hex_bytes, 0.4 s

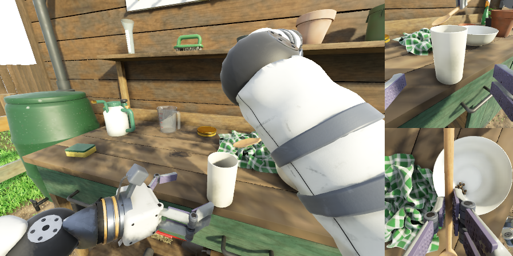R 301 150 417, 30 95 4, 5 3 -100, 11. L -4 249 257, 79 22 57, 59 0 -81, 120. Camera 326, 0 34 94, 100 0 0

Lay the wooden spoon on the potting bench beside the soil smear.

7897A37FA8237D9774FEE80D801800800800800000
